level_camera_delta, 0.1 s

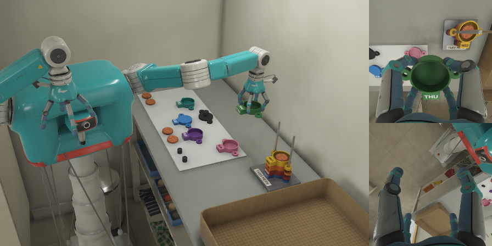R -341 612 979, 0 100 0, 88 0 47, 126, tips 0 -73 123, 72 0 123, 0 72 123, -72 0 123. L 278 792 1372, -1 100 0, 90 1 -43, 70, tips 0 41 123, 41 0 123, 0 -42 123, -41 0 123. Base. Camera 1925, 0 54 84, 100 0 0

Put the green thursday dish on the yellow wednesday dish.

R500500500 L529494457500500500485t500480495i470500491m500530491r530500491 B500500500
